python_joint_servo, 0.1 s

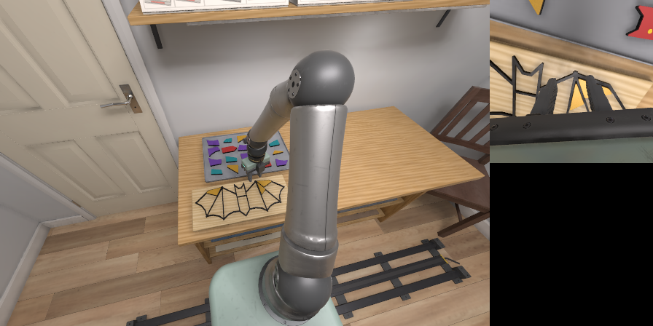R joints 16 31 15 121 -13 32 -9, 461 -23 59, -4 1 -100, 30 -95 -3, 40. Torso joints 479. Base. Head -14 50. Camera 7 132 726, 62 -15 -77, -23 -97 0
arm.servo_j([0.287, 0.543, 0.267, 2.109, -0.235, 0.561, -0.159])
arm.gripper.move(0.040)
torso.move(0.479)
base.move(0.000, 0.000, 0.000)
head.move(-0.237, 0.876)

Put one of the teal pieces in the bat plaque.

arm.servo_j([0.266, 0.631, 0.335, 1.948, -0.330, 0.644, -0.359])
